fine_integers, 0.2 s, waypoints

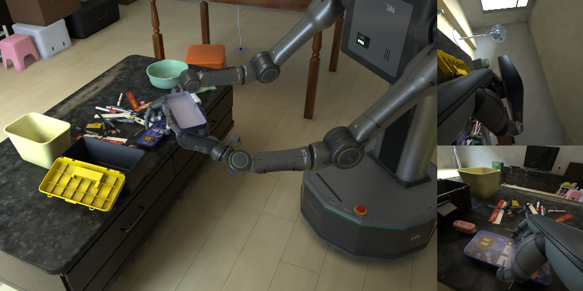R 827 -394 33, 31 33 -89, 73 -68 0, 53, tips 17 7 148, 18 102 149, 7 54 74, -12 51 67, -26 49 60. L 784 -59 308, 0 -88 47, -100 0 0, 52, tips 17 -9 148, 17 -102 149, 8 -54 74, -12 -51 67, -26 -50 60. Camera 1029 1007 978, -25 -76 -60, -94 34 -3
82703,-39434,3285,-26479,-11462,-6326,5269,1744,741,14808,1790,10172,14900,726,5407,7420,-1226,5067,6667,-2613,4944,6046,78390,-5851,30787,8420,-8473,14007,5176,1733,-855,14818,1701,-10214,14908,754,-5408,7437,-1230,-5119,6653,-2646,-5006,6023

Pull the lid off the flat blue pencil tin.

82726,-39503,1787,-26626,-11325,-6377,3776,2027,4141,14407,2113,6865,14407,728,5409,7412,-1204,5018,6691,-2531,4863,6055,78382,-5848,30811,8407,-8470,14010,3675,1929,-4029,14424,2010,-6868,14416,737,-5332,7512,-1255,-5150,6643,-2601,-5005,6011
